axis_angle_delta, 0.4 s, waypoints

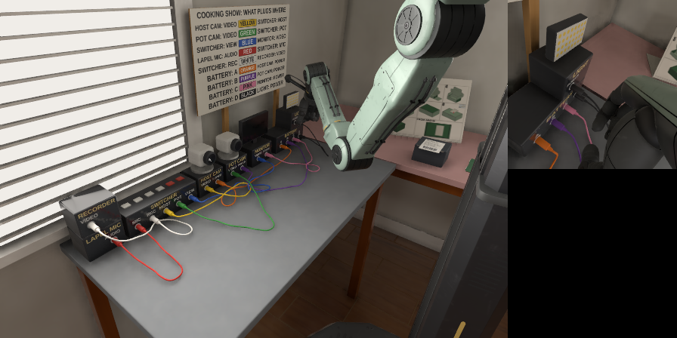R 516 -445 152, 25 13 -96, 1 -99 -13, 10, tips 22 36 129, 23 78 130, 8 52 89, -14 49 79. Base. Camera 24 727 635, 46 -75 -48, -85 -53 1

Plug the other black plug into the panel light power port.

position: 1.1 16.3 -2.0; rotation: 0.10 0.51 0.85 17.4; gripper: 1.1; thumb: 0.0 0.0 0.0; index: 0.0 0.0 0.0; middle: 0.0 0.0 0.0; ring: 0.0 0.0 0.0
